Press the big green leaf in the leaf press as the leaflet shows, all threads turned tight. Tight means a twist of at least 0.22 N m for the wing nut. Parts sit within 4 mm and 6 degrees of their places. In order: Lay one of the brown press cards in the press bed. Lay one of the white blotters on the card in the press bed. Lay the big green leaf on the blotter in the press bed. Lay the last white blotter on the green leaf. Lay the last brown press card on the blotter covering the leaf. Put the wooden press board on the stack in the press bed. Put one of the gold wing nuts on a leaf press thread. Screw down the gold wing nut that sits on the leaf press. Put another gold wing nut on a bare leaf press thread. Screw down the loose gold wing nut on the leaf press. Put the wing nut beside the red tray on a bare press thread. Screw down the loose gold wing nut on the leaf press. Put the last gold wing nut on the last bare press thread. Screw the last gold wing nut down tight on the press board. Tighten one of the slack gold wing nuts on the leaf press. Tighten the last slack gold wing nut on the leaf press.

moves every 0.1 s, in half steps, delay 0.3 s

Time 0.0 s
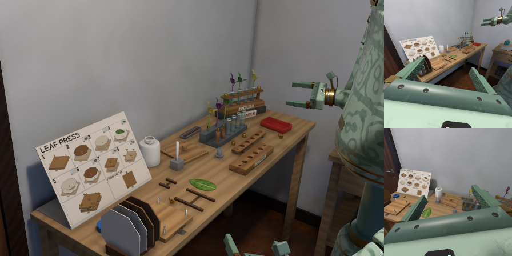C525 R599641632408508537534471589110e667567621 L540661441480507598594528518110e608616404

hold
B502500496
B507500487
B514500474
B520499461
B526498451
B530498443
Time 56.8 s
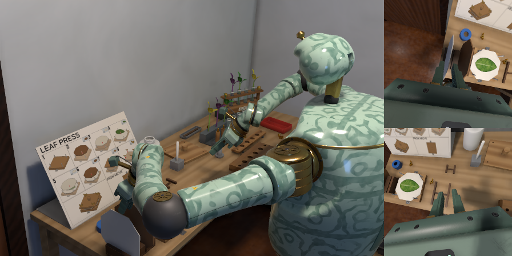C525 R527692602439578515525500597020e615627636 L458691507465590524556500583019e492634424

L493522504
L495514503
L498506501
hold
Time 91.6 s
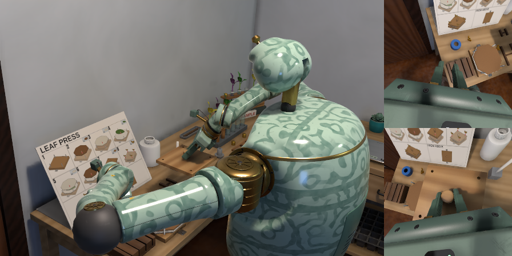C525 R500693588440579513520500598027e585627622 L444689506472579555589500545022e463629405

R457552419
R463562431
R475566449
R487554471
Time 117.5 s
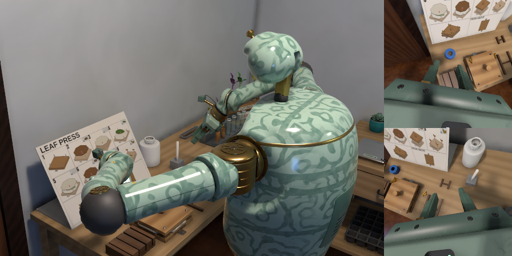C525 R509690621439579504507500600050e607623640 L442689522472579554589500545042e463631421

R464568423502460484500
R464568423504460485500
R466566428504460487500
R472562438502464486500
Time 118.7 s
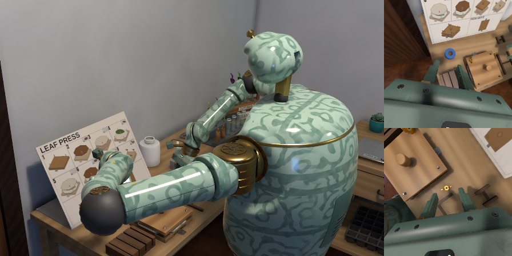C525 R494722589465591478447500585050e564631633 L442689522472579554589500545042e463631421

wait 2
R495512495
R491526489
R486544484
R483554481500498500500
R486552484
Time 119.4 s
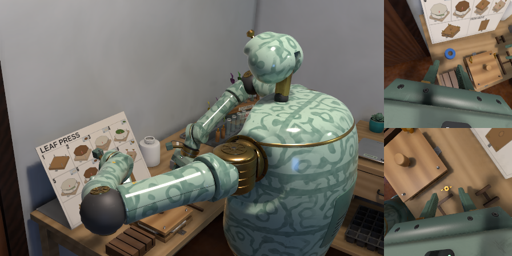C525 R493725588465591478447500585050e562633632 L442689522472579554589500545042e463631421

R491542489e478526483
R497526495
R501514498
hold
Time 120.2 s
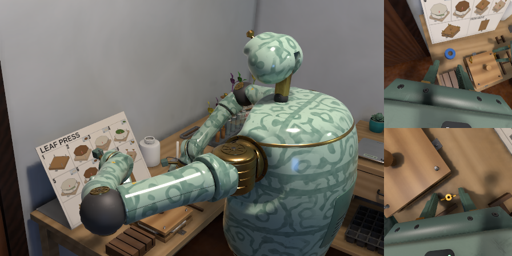C525 R490737584466591478447500585050e556641627 L442689522472579554589500545042e463631421

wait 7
R501488498
R501472498500502500500
R501450498500508500500
R503436497500516500500
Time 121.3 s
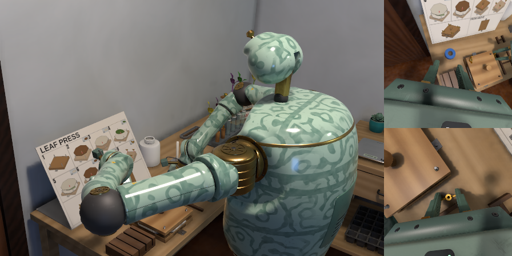C525 R490737584466591478447501585034e556641627 L442689522472579554589500545042e463631421

R504438495500528500500
R502448492500540500500
R503456490500544500500
R505462489500546500500
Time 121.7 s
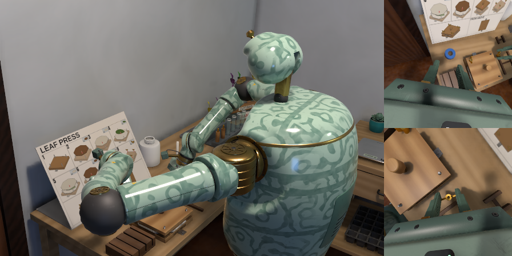C525 R490726584464591481454500589034e559634630 L442689522472579554589500545042e463631421

R509470482500550500500
R513478475500554500500
R516488467500552500500
R518496466500550500500
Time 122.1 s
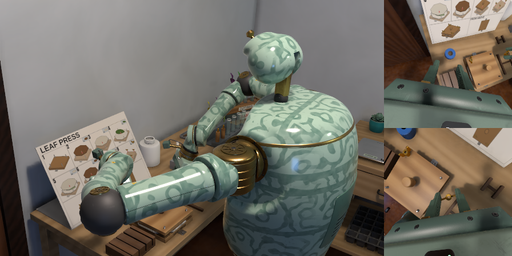C525 R491717582460591494485500599034e558632629 L442689522472579554589500545042e463631421

R519500464499550502500
R521500462499550502500
R522500460500550500500
R522500459500552500500
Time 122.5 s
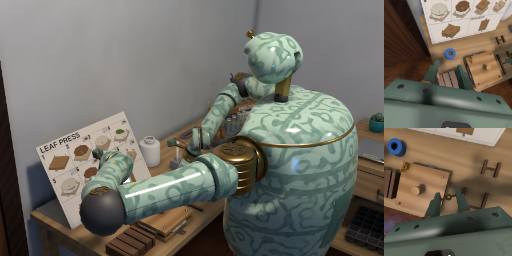C525 R494715575460591509523500597034e551634624 L442689522472579554589500545042e463631421

R522500459500552500500
R524502461498552499500
R523504463498550499500
R520506466500548500500
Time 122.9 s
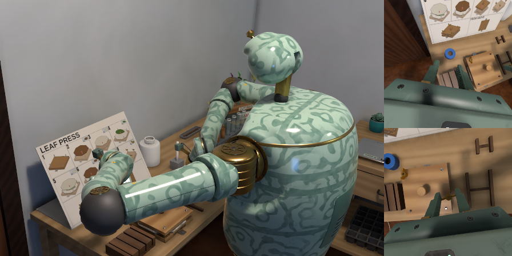C525 R499715567466591523557500582034e540635614 L442689522472579554589500545042e463631421

R519514470500548500500
R516522473500546500500
R514520481500534500500
R509514490500522500500
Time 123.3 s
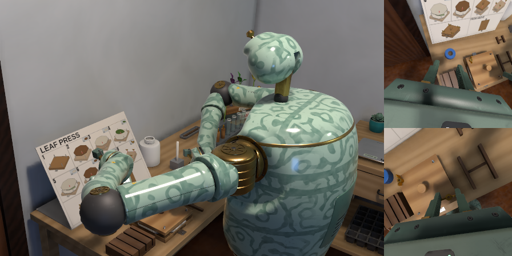C525 R503716559476591534583500557034e531635603 L442689522472579554589500545042e463631421

R504506495
hold
hold
hold
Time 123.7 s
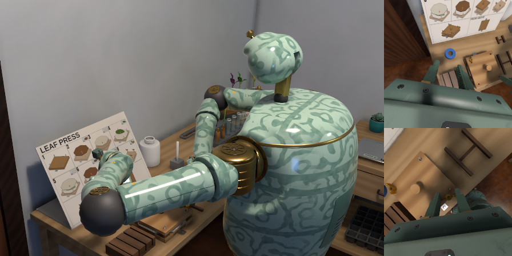C525 R506720556485591539593500536034e528636597 L442689522472579554589500545042e463631421

R502500501
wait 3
R500504506
R498510514
R498514522498500499500
R497516524498500501500
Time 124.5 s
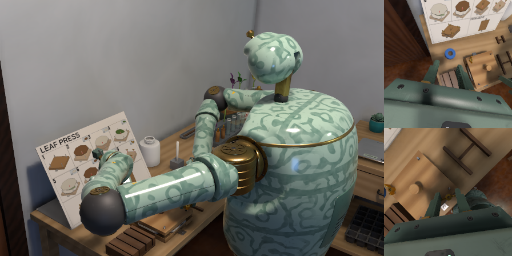C525 R506721556485591539593500536034e528636597 L442689522472579554589500545042e463631421

R498514516
R500510506
R501510502500502500500
R499514502500504500500
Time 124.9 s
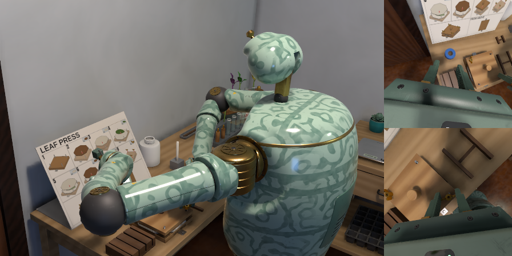C525 R505724560485591538593501536034e531639601 L442689522472579554589500545042e463631421

R502512501500512500500
R504512501500522500500
R504512501498530499500
R504510501498532499500
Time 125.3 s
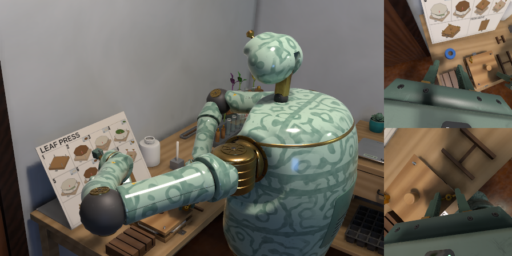C525 R505725561486591539595501533034e530640600 L442689522472579554589500545042e463631421

R504504501500526500500
R504500501500518500500
R502496501500510500500
R502492501
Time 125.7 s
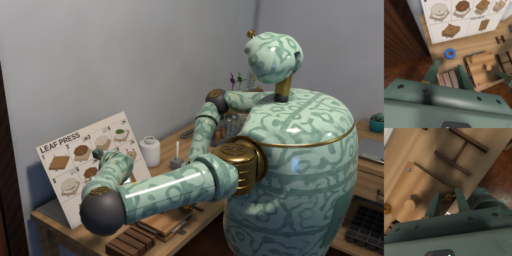C525 R505726561493591540599501514034e529639598 L442689522472579554589500545042e463631421

hold
hold
R502490501500500500516
hold
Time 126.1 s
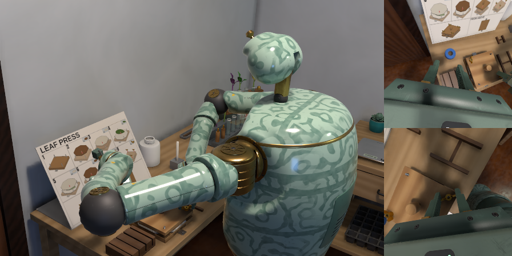C525 R505726561496591540600501508034e529639598 L441689522472579554589500545042e463631421

R502492501
hold
R500490500
R500472500
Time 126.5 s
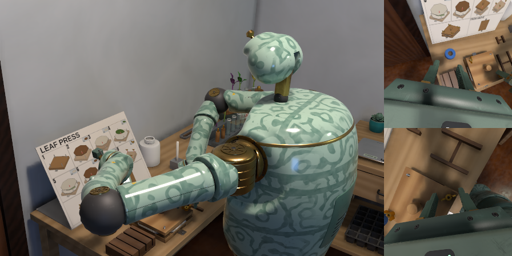C525 R505725561496591540600501508050e529638598 L442689522472579554589500545042e463631421

R500466500499488498500
R501476498496472493500
R499490498495454488500e517508528
R498498499494438486500e522520531
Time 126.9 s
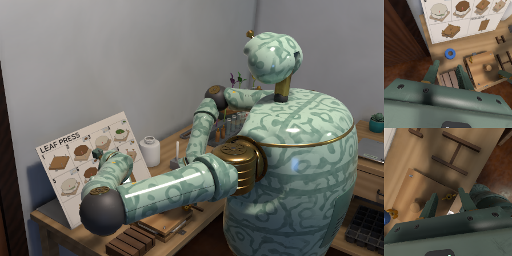C525 R505720561495592540599500511050e529635599 L442689522472579554589500545042e463631421

R499502498492430485500
R499502498492428485500
R499502498492430483500
R501502498492432483500
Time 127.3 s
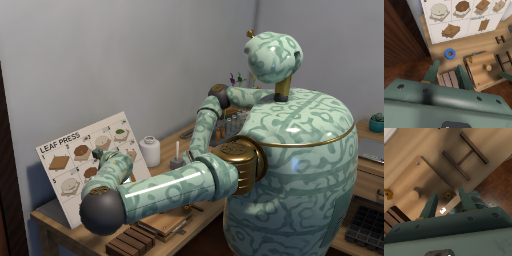C525 R505719560488595530582492557050e533638606 L442689522472579554589500545042e463631421

R501502496492432485500
R501502496492430485500
R501502498492428485500
R502504499492428483500
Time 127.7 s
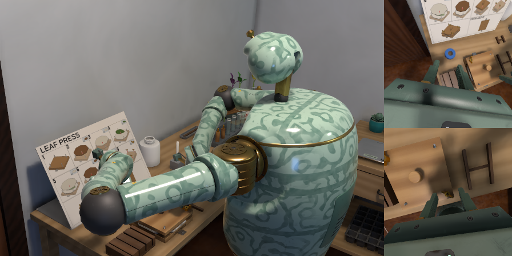C525 R505720560487597519548489587050e539641612 L442689522472579554589500545042e463631421

R503502497492428483500
R503502497490426483500e517516513
R504506499492432485492
R504514499493444488500
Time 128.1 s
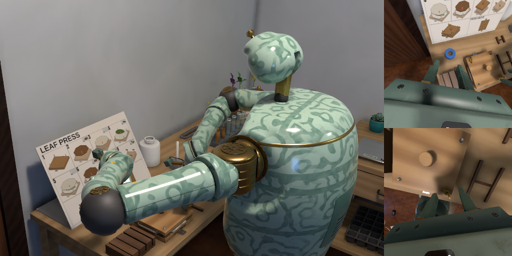C525 R505720559492599507496492600050e543643616 L442689522472579554589500545042e463631421

R502520499494462492500
R502530499497482495500
R511526499
R526512497
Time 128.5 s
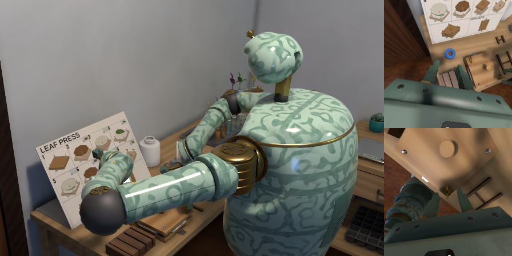C525 R505723559500600500456500590042e545647617 L442689522472579554589500545042e463631421

R533502495
R531500494
R523500486
R520500473
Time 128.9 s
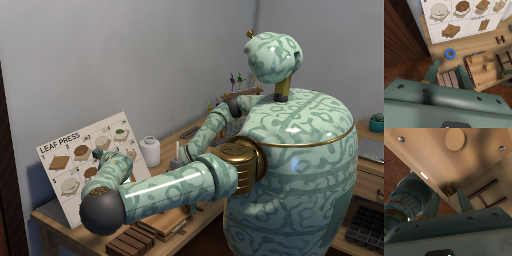C525 R510727558500600500454501589042e546650617 L442689522472579554589500545042e463631421

R516498467
R506498471
R485498473
R461500470
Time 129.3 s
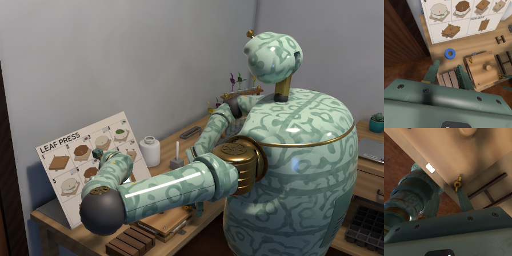C525 R514727554500600500454500589043e545650616 L441689522472579554589500545042e463631421

R453500476
R463498492
R476498512
R479498529
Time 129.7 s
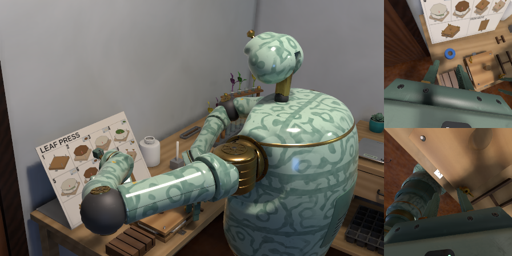C525 R508727549501600500454500589042e540651610 L442689522472579554589500545042e463631421

R484498533
R493498531
R515500527
R542500529
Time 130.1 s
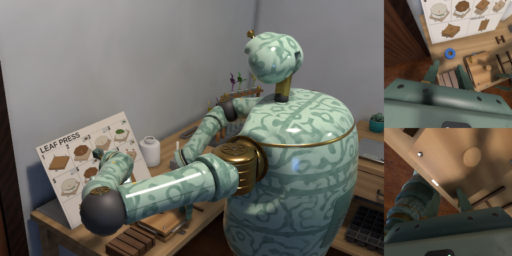C525 R503726552501600499454501589042e541650611 L442689522472579554589500545042e463631421

R550500522
R541500510
R526500491500500500500
R520500473
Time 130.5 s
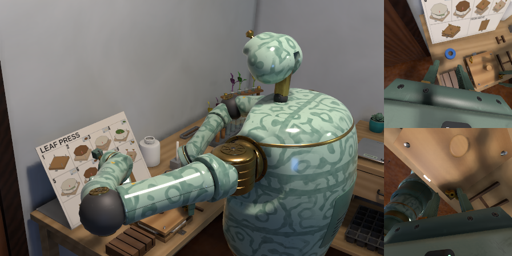C525 R509727558500600500454500589042e546650617 L442689522472579554589500545042e463631421

R516500465
R507500467
R485498471
R461498470
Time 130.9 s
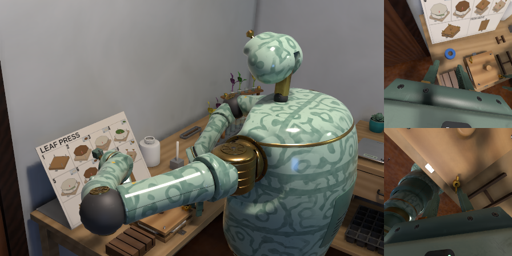C525 R514727554500600500454500589043e546650616 L442689522472579554589500545042e463631421

R453498476
R463498490
R474500509
R480500527
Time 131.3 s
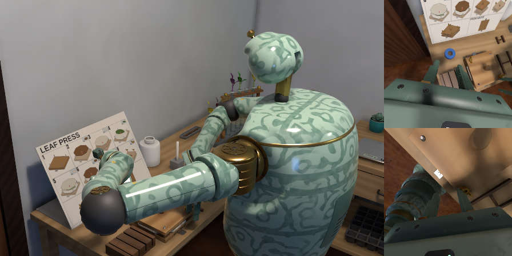C525 R508727549501600500454500589042e540651610 L442689522472579554589500545042e463631421

R486498535
R493498533
R515500529
R542500529
